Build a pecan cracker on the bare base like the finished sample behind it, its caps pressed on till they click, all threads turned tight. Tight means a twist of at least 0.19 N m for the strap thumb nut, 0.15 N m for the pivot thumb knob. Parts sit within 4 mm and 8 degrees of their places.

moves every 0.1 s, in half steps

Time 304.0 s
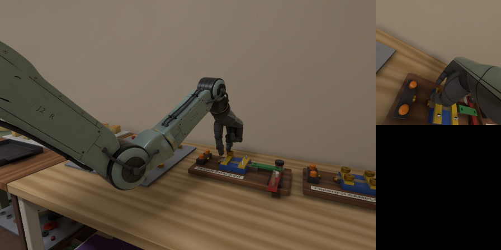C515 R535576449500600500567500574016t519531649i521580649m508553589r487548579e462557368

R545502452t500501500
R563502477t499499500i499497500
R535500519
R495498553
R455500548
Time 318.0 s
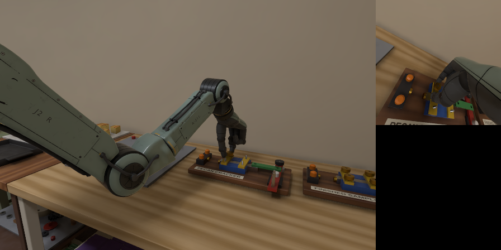C515 R538577443501600500567500574017t520533648i520584651m508552589r487548579e464557366

R536500517t499499500i499495499
R495498553i500499500
R455500548
R437498523
R463500484t509508500
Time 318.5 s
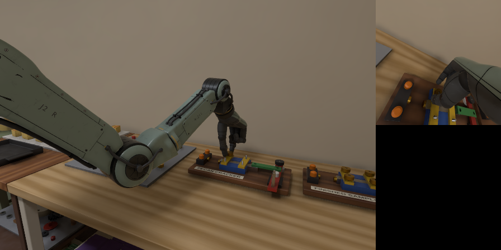C515 R536577449500600500567500574018t518530649i521581650m508552589r487548579e463555369

R504500449t502503500
R542500452t500501500
R560502477
R535502519i499495499
R498498552
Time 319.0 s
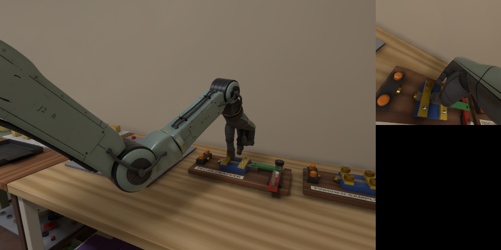C515 R544577443500600500567500574015t520533649i520581650m508552589r487548579e467554367

R465500541i500499500
R451498514
R476500494t508507500
R509500481
R515502484t501501500
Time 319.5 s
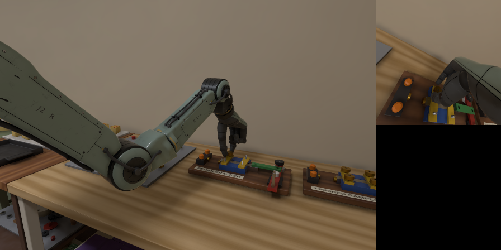C515 R538577447501600500568500574015t520532649i520580650m508552589r487548579e464556368

Rt499499500
R500500500
hold
Rt500499500i500501500
R500494500t500497500i499504500
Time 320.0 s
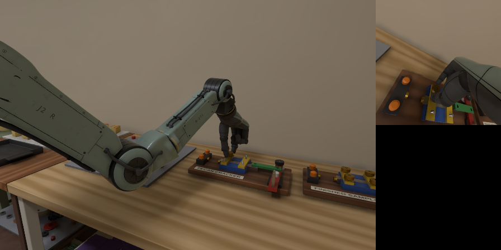C515 R539577446500600500568500574016t520532649i520580650m508552589r487548579e464555368

R500484500t500497500
R499476501
R497474503
R486480512
R473488526
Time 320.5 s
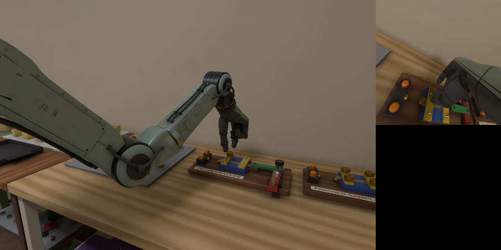C515 R538572447500600500568500574020t519529649i520584650m508553589r487548579e465554369

R452496546
R434498562
R425500572
R422500575
R423500573
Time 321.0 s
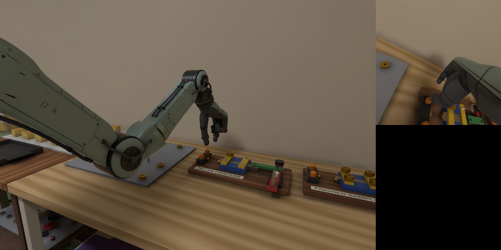C515 R521571464500600500568500574021t519529649i520584650m508553589r487548579e457553378

R423500573
R422500575
R422500575
R423504571
R430508563
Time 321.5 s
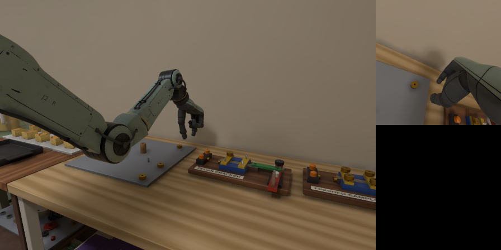C515 R499571484500600499568500574021t519529649i520584650m508553589r487548579e447549389

R448520550
R466530534
R484536518
R493536504
R499528499
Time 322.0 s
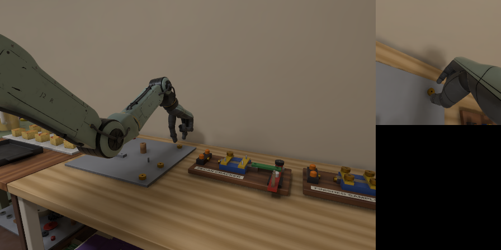C515 R491579493500600499568500574021t519529649i520584650m508553589r487548579e442548392

R501518499
R501510499
hold
hold
hold
R500506500
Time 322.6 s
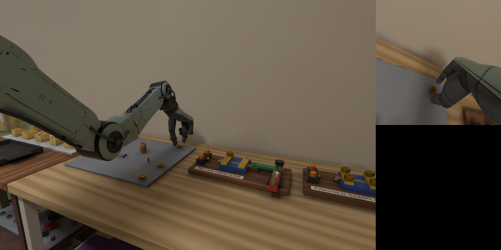C515 R491582492500600500568500574021t519529649i520584650m508553589r487548579e442549391

R500512500
R500516500
R500518500
R499514499
R500508500
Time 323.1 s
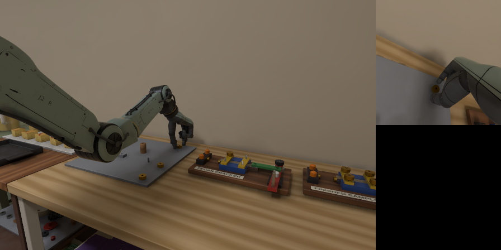C515 R491586492500600500568500574021t519529649i520584650m508553589r487548579e442550390

R500504500
hold
hold
hold
Rt500505500i501495500
Rt500507500i501493500
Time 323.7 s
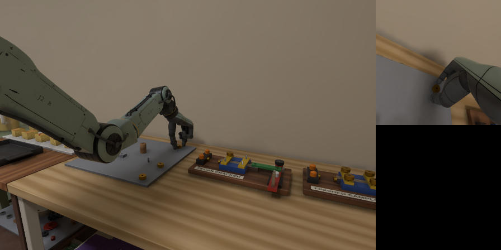C515 R491587492500600500568500574017t519531649i520581650m508553589r487548579e442550390

Ri501493500
Rt500505500i500493500
Rt500504500i500494500
Rt500501499i500497499
Rt500507498i501493498m500500499r500500499
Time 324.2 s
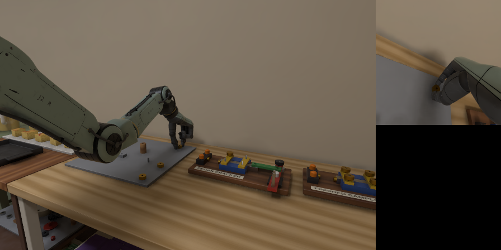C515 R491587492500600500568500574010t519535649i521575651m508553589r487548579e442550390

Rt501513496i502488496m500500496r500500496
Rt501516495i502485495
Rm500500496r500500496
Rt501515496i502485495m500500496r500500497
Rm500500496r500500497
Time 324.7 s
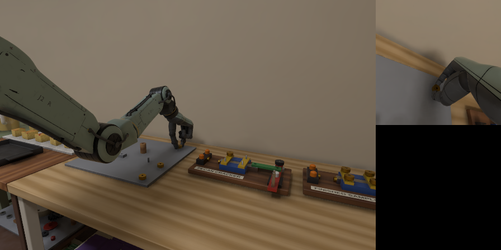C515 R491587492500600500568500574008t520537648i521574650m508553583r487548573e442550390

Rm500500496r500501497
hold
Rm500500496r500501497
R500492500
R501480499m500500497r500501497
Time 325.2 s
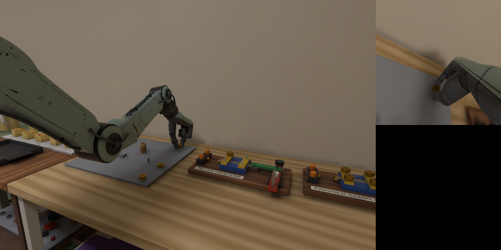C515 R491586492500600500568500574008t520537648i521574650m508553578r487550569e442550390

R510464493m500501498
R525448479
R543440463m500501499r500501499
R560442447
R574458438
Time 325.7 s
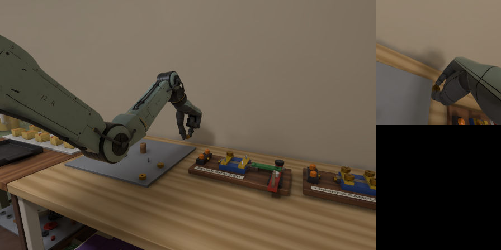C515 R502571483501600500568499574008t520537648i521574650m508554576r487551567e447549388

R583476432
R582490429
R582496429
R584500428
R585500426
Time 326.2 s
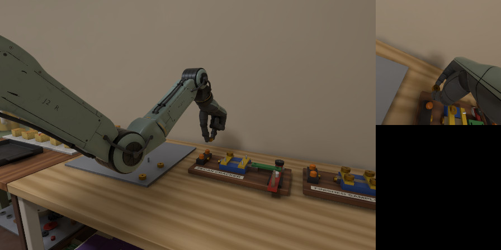C515 R525569463500600500567500574008t520537648i521574650m508554576r487551567e458551379

R584500428
R582500429
R582500429
R580500432
R569500441
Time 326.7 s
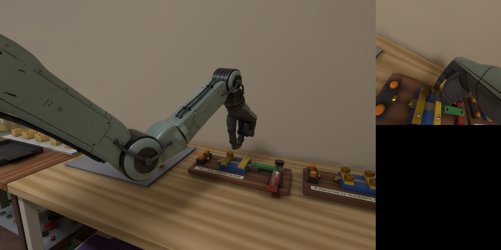C515 R547570443500600500567500574008t520537648i521574650m508554576r487551567e470550369

R551500457
R529502475
R512508490
R503510497
R500510500
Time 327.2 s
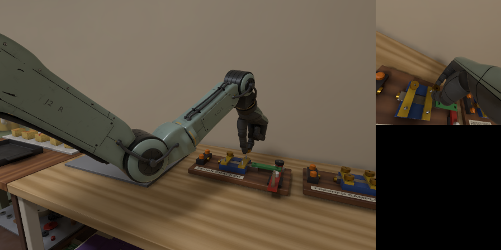C515 R553571438500600500567500574008t520537648i521574650m508554576r487551567e473550366

R500506500
hold
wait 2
R497506500
R497512500
R499514501
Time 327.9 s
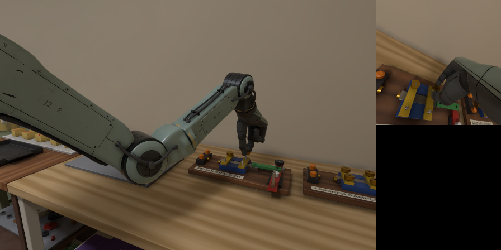C515 R552573438500600500568500574008t520537648i521574650m508554576r487551567e473550366

R499514501
R500514500
R500510500
hold
hold
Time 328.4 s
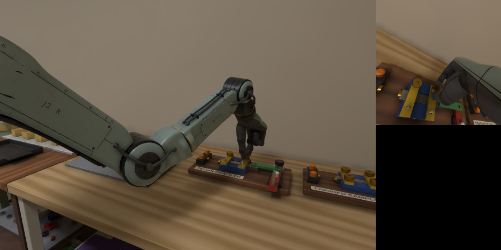C515 R552576439500600500568500574010t520536649i521574650m508554576r487551567e472551365

hold
Rt500508498i501493498
Rt500501500i500500501
Rt500499500i500501500
hold
Rt500499500i500500499
Ri500501500
Rt500496500i499504500
hold
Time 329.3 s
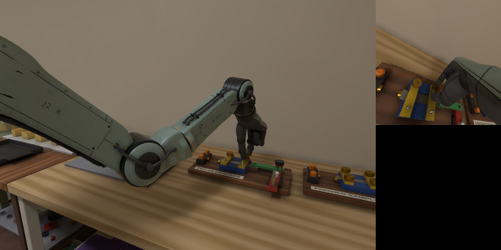C515 R552576439500600500568500574015t519532649i520578650m508554576r487551567e472551365

Rt500498500m500500502r500499502
Ri500502500m500498505r500498506
Rt500501500i500501500m500498509r500499506
Rm500499505r500499507
Rm500500503r500499506
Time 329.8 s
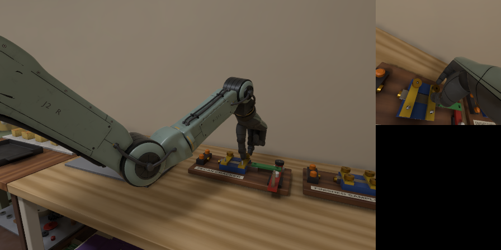C515 R552576439500600500568500574016t520532649i520580650m508552583r487549575e472551365

Rm500500503r500499505
hold
R489500509m500500503r500500502
R470502527m500500503
R471504514
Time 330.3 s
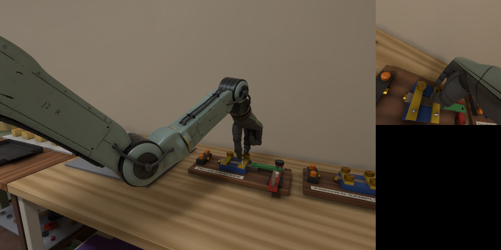C515 R548576442500600500567500574015t520532649i520580650m508552588r487549580e470552366

R493502472m500501502
R528498449
R557500463
R552502494i500494499
R514500541
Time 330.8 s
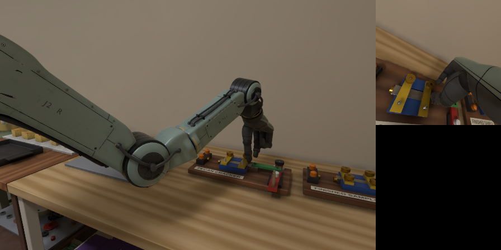C515 R557577436500600500568500574016t519532649i520580650m508553589r487549580e474550364

R472498553i500499500
R443498537
R446498505t506505500
R485498464t504504500
R526502448t501501500
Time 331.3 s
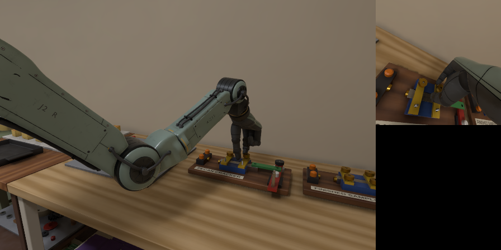C515 R549576438501600500567499574017t520532649i521583651m508553589r487549580e469554365

R557502463
R552502494
R514500538t499500500
R472498553
R443498537
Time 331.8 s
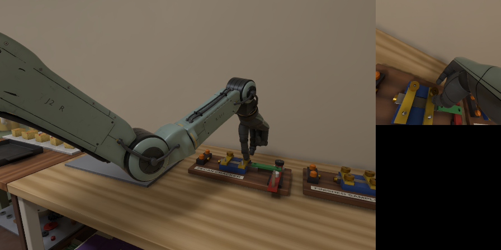C515 R553577441500600499568501574021t514526649i520580650m508553589r487549580e474549367

R446500505t507505500
R485500464t504505499
R526500448t501501500
R557500463
R552502494
